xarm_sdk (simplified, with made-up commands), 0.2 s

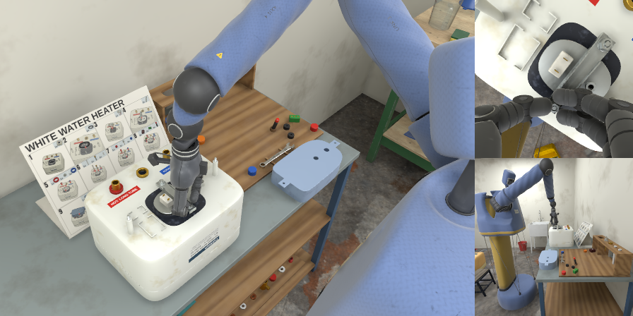R 570 90 239, 0 1 -100, 61 -80 0, 2, tips 0 -14 158, 15 8 158, -15 14 161. Base. Camera -12 527 1113, 50 -52 -70, -67 -74 7
arm.set_servo_cartesian([569.8, 90.5, 238.6, -179.8, -0.2, 37.3])
arm.set_gripper_position(12)
arm.move_thumb(0.0, -13.6, 158.2)
arm.move_index(15.2, 7.7, 158.3)
arm.move_middle(-15.2, 14.4, 160.9)
base.move(0.0, 0.0, 0.0)

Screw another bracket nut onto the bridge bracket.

arm.set_servo_cartesian([570.3, 88.5, 238.5, -180.1, -0.3, 12.8])
arm.set_gripper_position(0)
arm.move_thumb(0.0, -9.8, 156.2)
arm.move_index(15.2, 7.0, 158.0)
arm.move_middle(-15.2, 7.3, 156.9)
base.move(0.1, -0.2, 0.0)
